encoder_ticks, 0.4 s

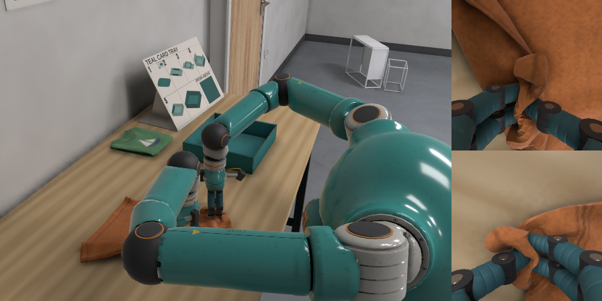R joints 94 67 -75 116 85 -81 -42, 447 -184 816, -1 -1 -100, -37 93 -1, 0, tips 0 -5 141, 12 8 144, -12 8 145. L joints 104 38 -76 99 -95 86 -29, 464 7 829, 1 1 -100, -37 -93 -1, 0, tips 0 4 141, 12 -8 145, -12 -8 145. Torso joints 408. Base. Camera 157 742 1548, 24 -84 -48, -96 -29 3
3122,2814,1191,3367,3020,1123,1576,0,0,-5,141,12,8,144,-12,8,145,3230,2482,1179,3172,963,3029,1721,0,0,4,141,12,-8,145,-12,-8,145,408,0,0,2048

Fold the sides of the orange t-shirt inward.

3121,2813,1190,3366,3019,1125,1576,0,0,15,128,12,-10,135,-12,-11,134,3235,2470,1180,3167,965,3032,1728,17,0,18,145,12,-16,146,-12,-16,146,408,0,0,2048
